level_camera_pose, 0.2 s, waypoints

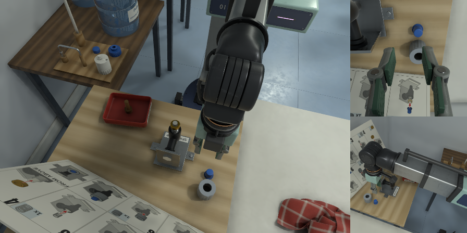R 84 485 222, -1 100 0, 96 1 -28, 35. Camera 617, 1 84 54, 100 -2 0
R521621305499600500596501472035

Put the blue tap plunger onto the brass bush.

R525633302500600500596500472035
